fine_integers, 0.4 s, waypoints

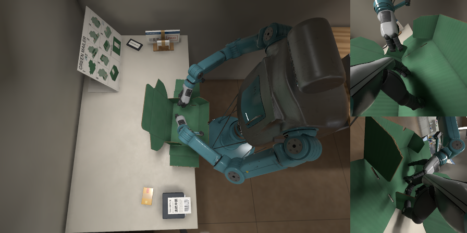R 457 -118 51, 48 -4 -87, 9 100 0, 0, tips 15 33 107, 23 48 106, 6 48 64. L 444 20 16, 1 -2 -100, -27 96 -2, 76, tips 17 2 124, 22 -88 125, 4 -90 125. Base. Camera 520 364 1218, -3 -32 -95, -100 2 3
45723,-11790,5139,1138,26318,-294,0,1523,3344,10746,2266,4823,10610,643,4821,6429,44438,2022,1640,-4287,31034,-268,7635,1743,227,12392,2151,-8832,12543,433,-8982,12497,0,0,0

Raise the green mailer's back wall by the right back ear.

44459,-11427,3177,961,24914,-305,0,2019,4459,10072,2074,4372,10346,639,4554,6408,44202,2459,-26,-4235,31089,-512,6132,1533,-582,12493,2151,-8932,12543,359,-9015,12493,-7,10,3
